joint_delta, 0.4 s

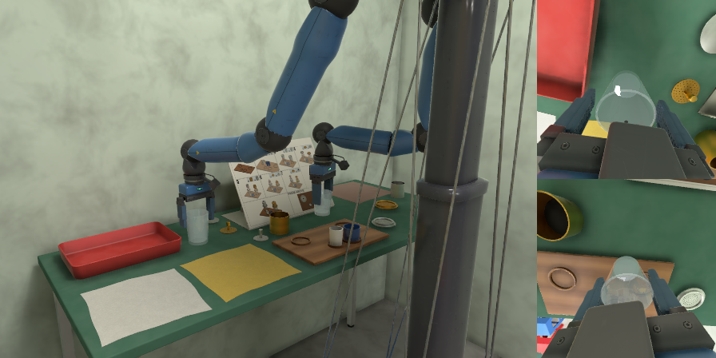R joints -31 -4 100 0 -96 16, 363 -45 113, 1 -1 -100, 27 -96 1, 66. L joints 16 21 61 0 -82 -11, 538 345 78, 0 0 -100, 8 -100 0, 94. Torso joints 842. Base. Camera -635 949 552, 77 -59 -26, -61 -79 -1

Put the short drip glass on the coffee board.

R354545453503503584495 L500500501500500500500 B500500500
